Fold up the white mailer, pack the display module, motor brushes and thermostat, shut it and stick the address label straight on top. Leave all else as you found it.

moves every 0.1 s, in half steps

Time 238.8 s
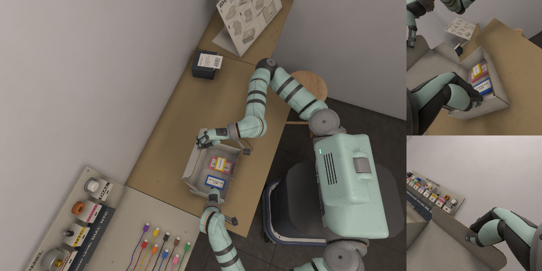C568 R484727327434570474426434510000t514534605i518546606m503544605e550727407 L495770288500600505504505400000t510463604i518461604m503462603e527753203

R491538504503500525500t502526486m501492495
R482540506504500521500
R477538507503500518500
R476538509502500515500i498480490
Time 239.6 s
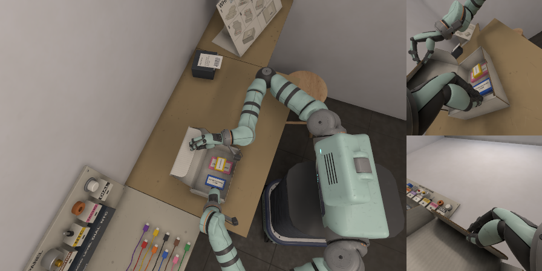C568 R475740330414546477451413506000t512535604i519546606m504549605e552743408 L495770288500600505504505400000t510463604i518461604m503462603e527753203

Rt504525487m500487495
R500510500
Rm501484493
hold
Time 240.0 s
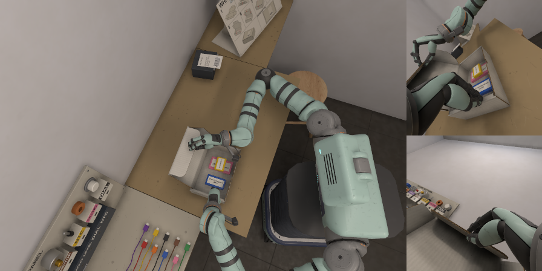C568 R474741331413545477453412507000t512535604i519546606m504550606e552744408 L495770288500600505504505400000t510463604i518461604m503463603e527753203

R501506498500498493500t503519491i498484493m500488495 Lt505476487i497517491m502505497
R505496496499498490500t500507498i499494498m497495498 Lt505479490i497514493m501504498
R510486495499500490500t499500500i501500500m497501500 Lt504482492i497513494m501503499
R513478498499500490500t501499500i502501500m499502500 Lt504484493i498511494m501502499
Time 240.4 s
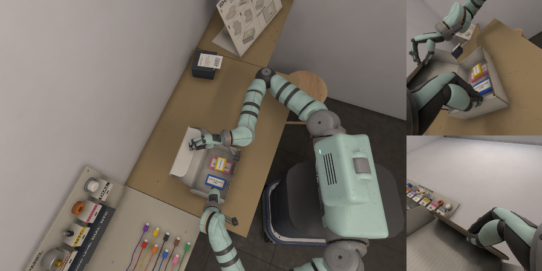C568 R475740330415547477450413507001t511534604i517546606m505549606e552743408 L495770287500600505504505400000t510463604i518461604m503462603e527753203

R513474498500500488500t501499500i501502500m499503500 Lt504486494i498510495
R512468496499500486500t500498500i500502500m500503500 Lt504487495i498509496
R512466496497500482500t500493500i500506499m500506500e495462497 Lm501502500
R515462495496500479500t501488500i500513499m500510500e494454494 Lt503488496m501502500
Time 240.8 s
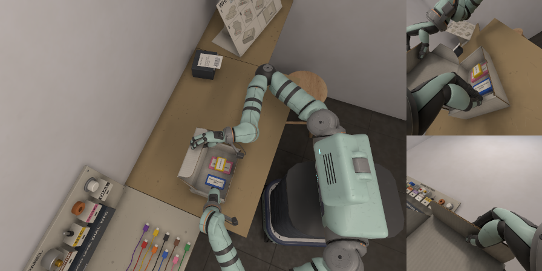C568 R478735329420555476443419508006t512532604i519550606m504552606e551736408 L495770288500600505504505400000t511464604i517460605m503462603e527753203

R519456495497500477500t501483500i500515499m500513500 L498504496i499509496
R531456502498500485500t501481500i499517499m500517499 L487490483504498500500t503488495
R538454507501502491500t500485500i499511500m500512499 L470478465512494500500t503488495m500501499
R516450484509506482500m500506500 L443484454523488497500t503494498i502502500m500499500e516524484
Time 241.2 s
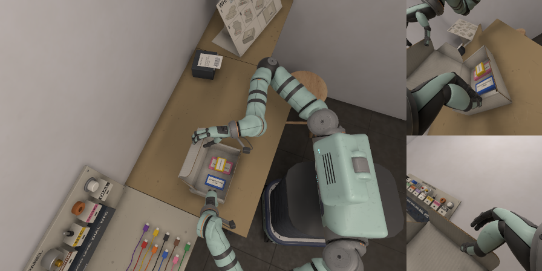C568 R483726330427564475432427509040t513515604i518566605m504568605e553727409 L492769285500600508505508400000t510466604i515462604m504461605e528753200

R486450457515510467500 L419496451532484498500t504491497i502502499m500500499e518540494
R461458437521512457500m500499500 L405512468533484499500t504489497i501503499m500501499
R444468431523512453500 L401524494531484500500t503488496
R425484446521512457500 L404530519525486501500t503491497i499503499
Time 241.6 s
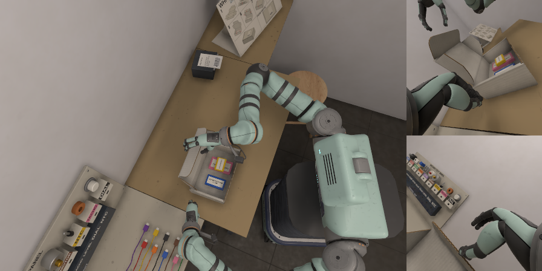C568 R477717319449585492414449507050t512508604i518570605m504571605e538714390 L471770279500595533518532407000t511464604i517461604m503459605e530760204

R416504466518510462500 L415534540519488500500
R426526491510506476500 L435542561511492502500t502497499i500501500m500501500
R445540509503504490500 L454544573t502498499i501500500m500499500
R472530511 L478526552t502498499
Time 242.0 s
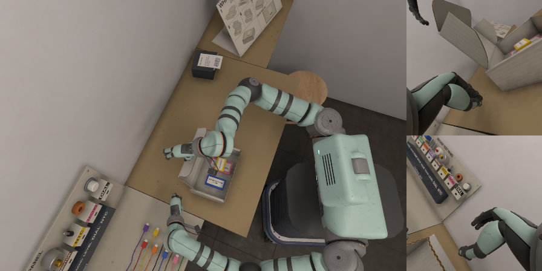C568 R462722315467594503406467508050t512508604i518570605m504571605e530713376 L456780290498591542523541412000t511465604i518460605m503459605e525761221

R494510506
L505496503m500501500
hold
L503498499
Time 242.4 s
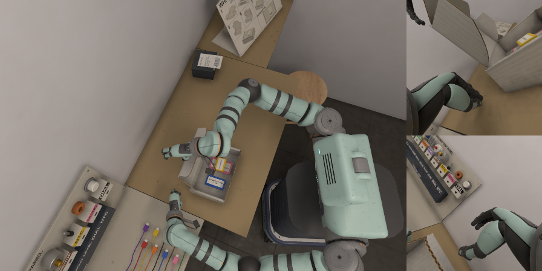C568 R461723316466594503406466508050t512508604i518570605m504571605e530714376 L455780292497591541523541411000t511465604i518460605m503459605e524761224

hold
R501500503 Lt501498499i500499500
R501500503
hold
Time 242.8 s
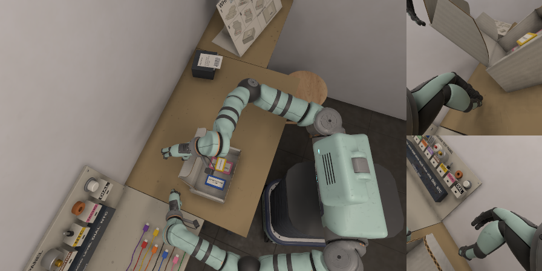C568 R460724316466594503406466508050t512508604i518570605m504571605e530714376 L455781293497591541523540411000t511465604i518460605m503459605e524761224

Lt501497499
hold
Lt501497499
R507500500 L503496502
R522508495500502500500 L509496505500502500500
R531516491 L511496509
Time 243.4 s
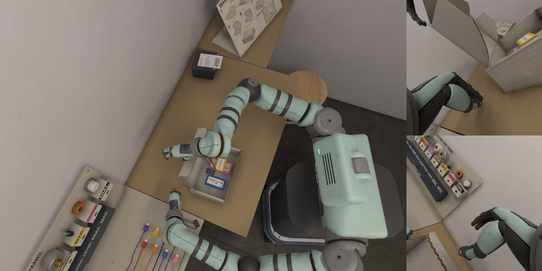C568 R462725316466594503406466508050t512508604i518570605m504571605e530714377 L455781293498591541522540411000t511466604i518461605m503459605e524761224

R532516489501502498500 L513496510500502500500t501498499i501498501
R531512488499502497500 L513496513
R537512485499500495500 L515500521
R543516484499500490500 L519502530
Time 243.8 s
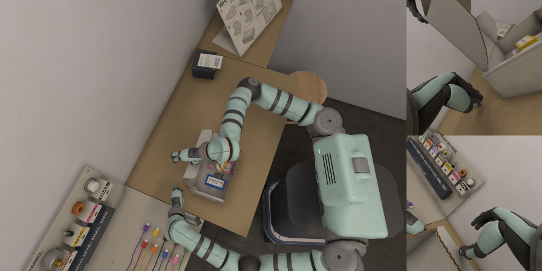C568 R469728313468595503406468509048t512510604i518570605m504571605e531714378 L457781296498591541521540411000t511465603i519459605m503459605e525762224

R548518482498500487500t501498500 L523500532t500498499
R549520481498500487500 L522498530
R549520481500500488500t500497500 L521496527i500501499
R549522481500500488500t500497500 L520496521
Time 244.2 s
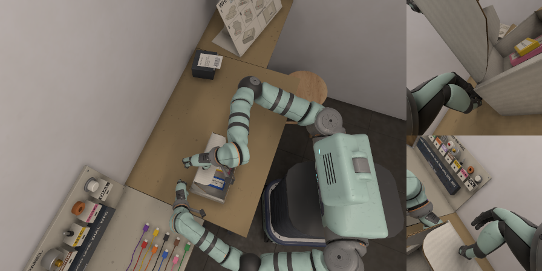C568 R480733309477597502403477510049t513509604i518570605m504571605e531712377 L462781303498591541521540411000t511465603i519459605m503459605e526764226

R547524480499500490500 L518498513
R540520484498500492500t500497500 L515496507
R523510493 Lt500498500i499501500
R508502498t500497501
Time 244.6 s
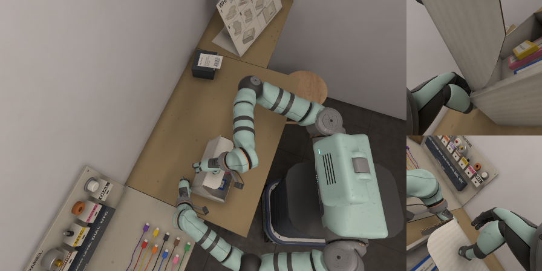C568 R488737306482598501402482510049t513508604i518570605m504571605e531710376 L464781305498591541521540411000t511465603i519458605m503459605e526765225

hold
hold
Lt500497499
R505504499499500497500
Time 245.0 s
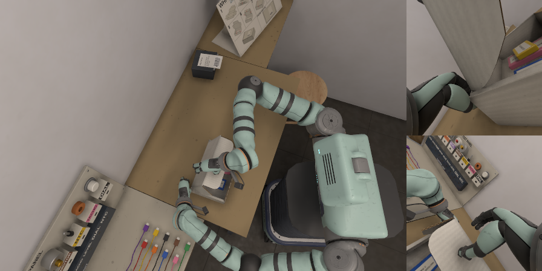C568 R488737306483598501402483510051t512507605i518570605m504571605e531710376 L464781305498591541521541411000t511465604i519458605m503459605e526765225

R516520493499500490500 L503496502500500500500i500502499
R525534489499500486500
R528540489499500483500t501500499
R527536490498500485500
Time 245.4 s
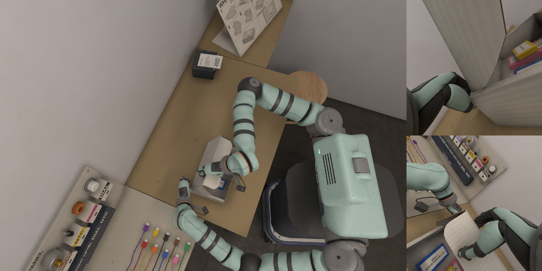C568 R492744304493600501401493510053t512506605i517572605m504571605e531710375 L464781305498591541521541411000t511465603i519459605m503459605e526765226

R520534494t501498500i500497500m500499500 Li499502500
R515534495t500504500i500493500m500497500 L503498499
R512532496
R509532496t499507500i500494500
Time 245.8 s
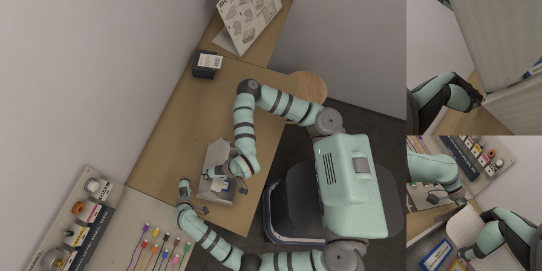C568 R495750303496600500401496510054t513505604i518572605m504571605e530713375 L464781305498591541521541411000t511465603i518459605m503459605e526765226

R508532498
R507530500501500503500
R505528499500500504500
R505524499501498503500t500506500i500492500m500495500
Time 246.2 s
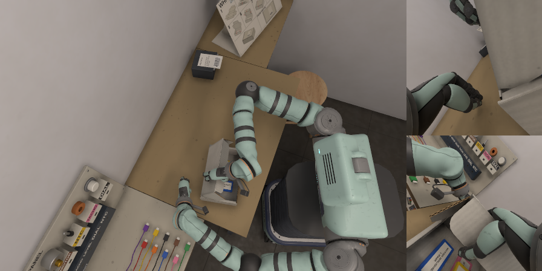C568 R496757303493600500401493510052t512507604i518572605m504572605e529716375 L464781305498591541521541411000t511465603i518459605m503459605e526765226

R505516499t500507500
Ri500491500
Rt500503500i500492500m500496500
Rt500500501i500494500m500497500
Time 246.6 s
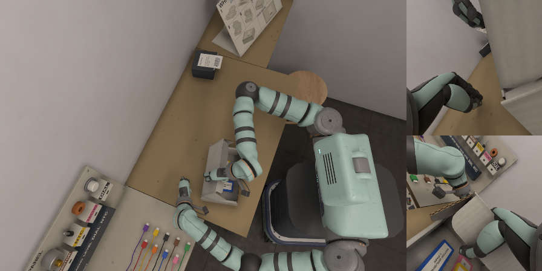C568 R496757303492600501401492510049t513510604i518572605m504572605e529717375 L464781305498591541521541411000t511465603i518459605m503459605e526765226

Rt500498500i500495500
Rt500497500i500496500m500498500 L502490489t500498500i500501499m500499500
Rt500501500i500494500m500497500 L499476460t499507501i500492501m500491501
Rt501507500i500491500m500495500 L500466430502502501500t499521502i502478502m499475503
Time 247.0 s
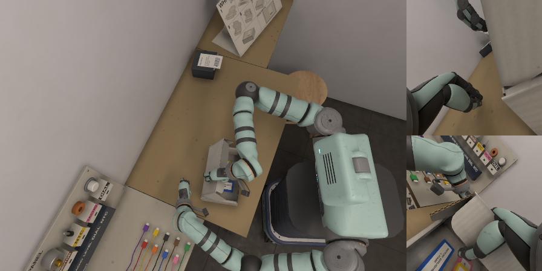C568 R497757303493600500401493510054t513506605i518573605m504572605e529717375 L464779302498591541521540411000t511466604i518458605m503457605e526765223

Rt501510500i500489500m500494500 L510466417505508503500t500526501i501474501m500475501
L523472418510514503500t501523500i499477499m501482499
Ri500490500 L536480421511520504500m501489498
Rt500503500i500492500m500495500 L544486424513522506500t501506499
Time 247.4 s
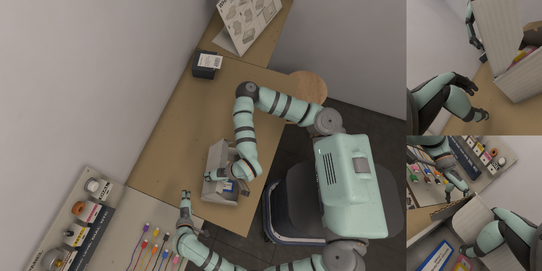C568 R496757303492600500401492510048t513511605i518572605m504572605e529717375 L468774284499589546512546412047t511491605i518431606m504433606e530767210

Rt500499500i500494500m500496500 L547490426515522507500
Rt500497500i500495500m500497500 L550492437513520506500i500499500
Rt500496500i500496500 L549494464508514502500
Rt500499500 L551498489504508500500t501500500
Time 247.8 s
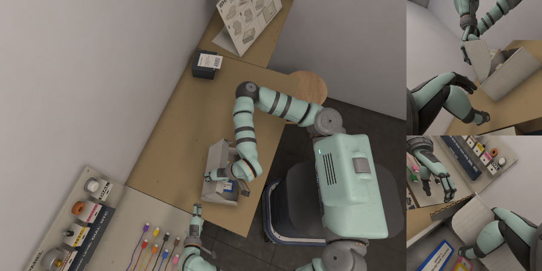C568 R497757303492600500401492510053t513507605i517573605m504572605e529717375 L479772272502584554498554416052t512493604i518429605m504429605e537771200

Rt500505500i500492500m500496500 L552502503
Rt501510500i500490500m500494500 L543502507
Ri500489500 L523500505
L508498502
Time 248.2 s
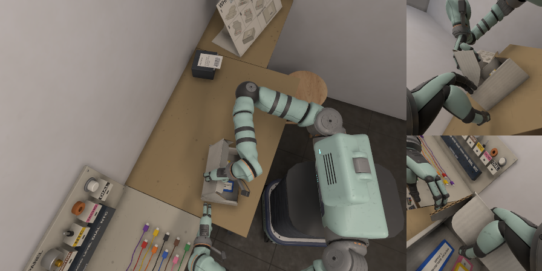C568 R497757303493600500401493510051t513509605i517573605m503572605e529717375 L487773272502584555497555416052t512493604i518429605m504429605e542775196

Rt500503500i500491500m500495500
Rt500499500i500493500m500496500
Rt499497500i500495500m500497500
Rt499496500i500496500
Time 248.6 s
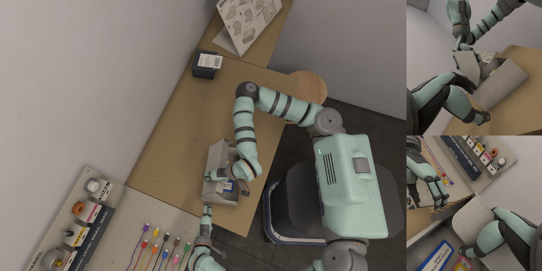C568 R496757303492600500401492510051t513508605i517573605m503572605e529717375 L487773273503584555497555416052t512493604i518429605m504429605e542775196

Rt500498500i500495500
Rt500505500i500492500m500495500 L499496502
Rt501510500i500490500m500494500
Rt501511500 L502498501
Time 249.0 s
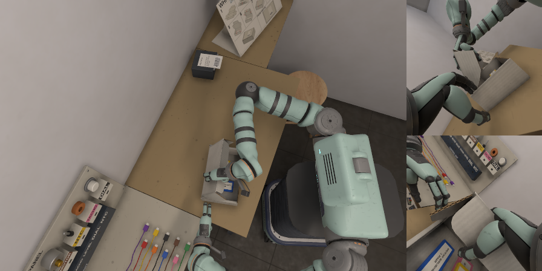C568 R497757303493600500401493510052t513508605i517573605m503572605e529717375 L487773273503584555497555416052t512493604i518429605m504429605e541775196

Rt500508500i500489500
Rt500503500i500491500m500495500
Rt499499500i500493500m500496500
Rt499496500i500495500m500497500
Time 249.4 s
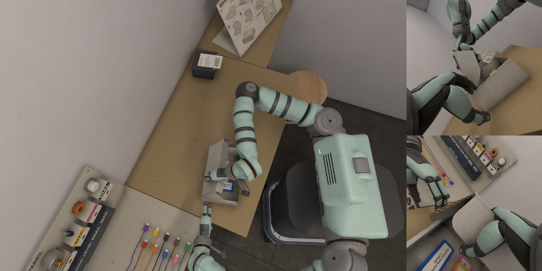C568 R496757303492600500401492510049t513510605i517572605m503572605e529717375 L487773273503584555497555416052t512493604i518429605m504429605e541775196

R503506499t499496500i500496500 L507498509
R502502501t500498500i500495500 L511500521500498500500
R502500501t500505500i500492500m500496500 L512500526
R502498501t501511500i500490500m500495500 L509498524
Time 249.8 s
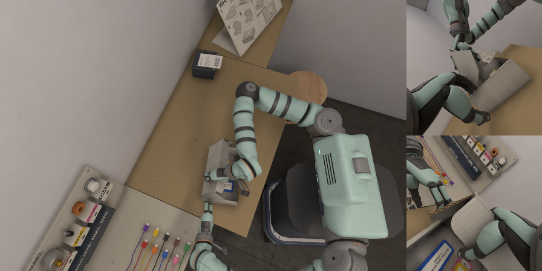C568 R496757303493600500401493510054t513505605i517572605m503572605e529717375 L488773276502584555498555416052t512493604i518429605m504429605e542776197

R502498501500500500500t500511500 L508498521
Rt500510499i500490499m500494499 L506498518
Rt500505500i500492500 L503500511
Rt499500500i500494500m500497500 L503504507m500499500
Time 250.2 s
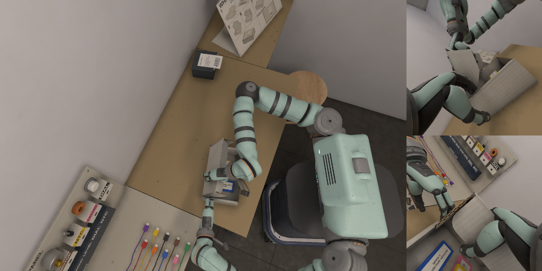C568 R496757303493600500401493510044t513512604i517570605m503569605e529716375 L489773280502584555498555416051t512493604i518429605m504430605e541776199

Rt499497500i500496500 L503506502m500498500
Rt499496500i500497500m500499500 L502506501
Ri500498500
Rt500499500m500499500
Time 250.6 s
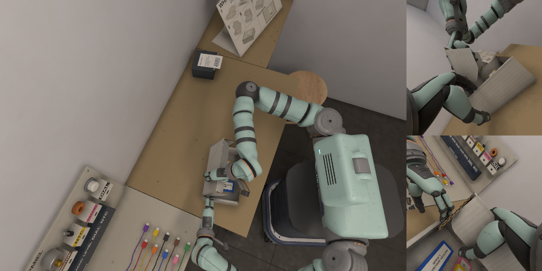C568 R496757303493600501401493510050t512507604i517570605m503570605e529716375 L489775280502583555498555417052t512493604i518429605m504428605e541777199

Rt500499500i500498500 Lm499499500
Rt500501500
Rt500504500i500497500
Rt500507500i500496500
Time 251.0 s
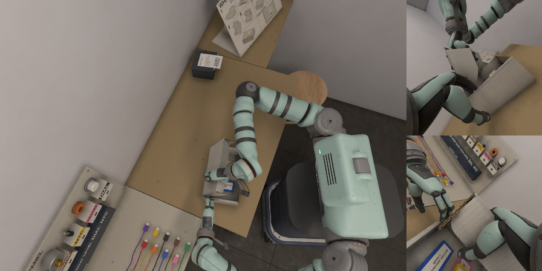C568 R496757303493600500401493510052t512505604i517570605m503570605e529716375 L489775280502583555498555417052t512493604i518429605m503428605e541777199

R502500501t500507500i501495500m500498500 L501502503500500500500
R504500500t500504501 L502506501502500501500
R508500498500496500500t500501501i500496500 L502508501503500499500
R514502497500492500500t499499500i500497500 L501506503503500499500
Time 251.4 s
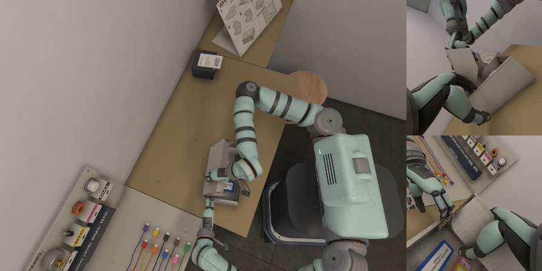C568 R497757302493600501401493509051t513508605i518571605m503571605e529716375 L489775280502582557498557418053t512493604i518428605m503427605e542778199

R519502495500492500500t500501500i500496500 L501506503503500499500m500501501
R521500492499490497500t500506499i501492499m501495499 L502506501503500499500
R521500492499490497500t500511499i501488499m501493499 L502504501503500499500m499502501
R521502492500490500500t498511499i501487499 L502504501i499502500m499504500
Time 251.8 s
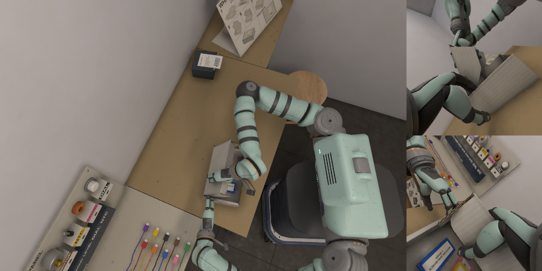C568 R501758302493600500400493503051t514508604i517573605m503571605e529717376 L489776280502580560497560420054t512493604i518427605m504426606e543780200

R516500493500492500500t497508500i501488500 L500504500500500500500
Rt496501500i501491500m501496500 Lm499504500
Rt496497500i501492500m501497500 L500502500i499503500
Rt497496500i501494500 Lm498505499
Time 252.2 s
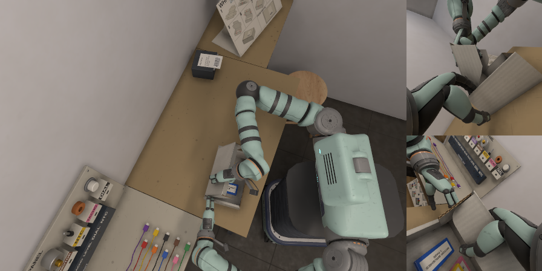C568 R502758301492600500400492500048t513511605i517573605m503570605e529717376 L490776280503579561497561421054t512493604i518427605m504426606e543780200

R504500498499498497500t498497500m501498500 L500502500498498499500
Rt499498500i501495500 Li500504500m498506499
Rt499500500i501494501
Rt500505500i501490500m501497500 Li500504501
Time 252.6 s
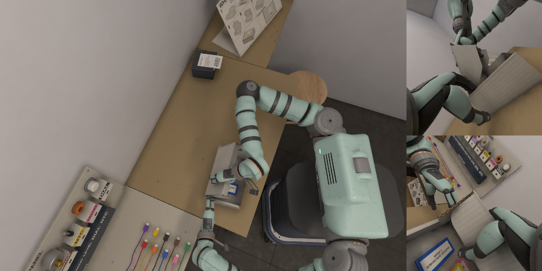C568 R502758301493600500400493500054t512506605i517574605m503571605e529717376 L490776280503579561497561421053t512493604i518428605m504427606e544780200

Rt500510500i501487500m500495500 Lm499506499
Rt500511499m500495499 Lm498507499
R506494494i501487499m500494499 Lt500495500i500501500m499501499
R510484492499500497500t499505500i501489500e497500493 Li500499499m500500499
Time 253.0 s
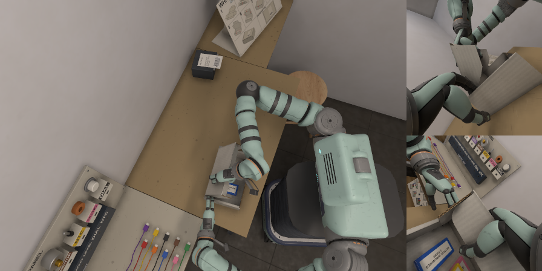C568 R502758301492600500400492500047t513511604i517573605m503570605e529717376 L490776280503579561497561421053t512492604i518428606m504427606e544780200

R513476489t498500500i501491500m501497500 Lt500495500
R513470489499500497500t497497500i501493500 Lt500496500i500499500m499500500
R515466490500500496500t497497500i501494500m501500500 L499496497t500496500m499500500
R514466492t498497500i501495500m500501500 L498488492t500496500
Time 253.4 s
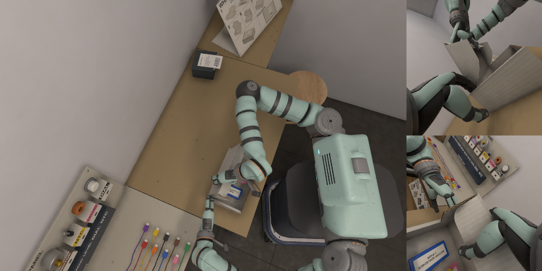C568 R504754299494600500400494502048t513509605i517572605m504568605e529712373 L489776279503579561497561421051t513488604i518425605m504424605e543780200

R512468491499500497500i501496500m500502500 L488484481
R511470493m499500500 L470486468t500497500
R510478495t500505500i500496500 L457492474494502499500t500497500
R509492496t500510500i500493500m500497500 L454500498485504498500
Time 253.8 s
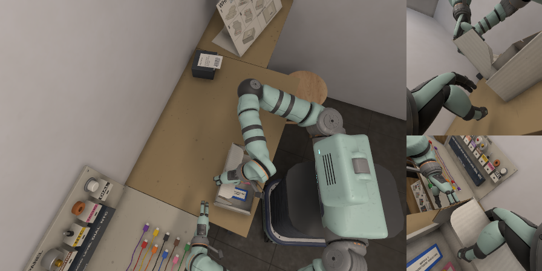C568 R507748297496600500400496502053t512505604i518571605m504569605e530707372 L484774274503580560498560420047t513484604i518426605m504424605e540776199

R509504501t501513500i500491500m500496500 L458506519479504497500t500497500
R509508501m500497500 L467510531475502494500
R509506501t500507500i500492500 L479512539477502495500t500497500
Rt499503500i500494500m500499500 L489512542482502499500
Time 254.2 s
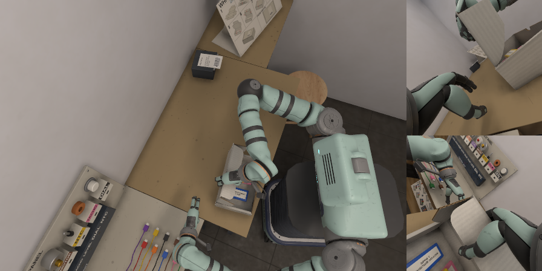C568 R508749297495600500400495502048t513509605i518571606m503568605e530707371 L475777279509589545497546411044t513481604i518426605m504424605e531767207

R504500500499500497500t499501500i500495500 L499514544488502500500t500498500
Rt499500500i500496500m501500500 L510514541t500498500
R503498499t499500500i500497500 L519510537t500498500
Rt500501500 L527506537t500498500
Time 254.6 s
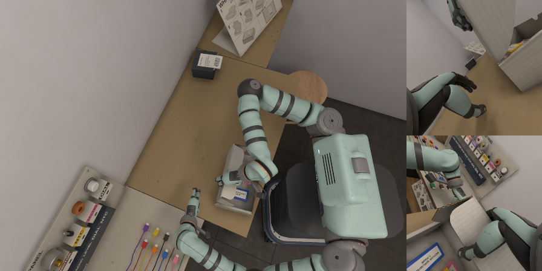C568 R508749297496600500400496502051t512506605i518571606m504568605e530707371 L476780288509591540496541409041t513479604i518426605m504424605e529767213

Rt500505500i499495500m500499500 L526502534500500500500t500498500
R503498499500500500500t500509500i499493500m499498500 L523498528t500497500
Rt500512499i500492499m499497499 L516498519
Rt500510499 Lt500498500
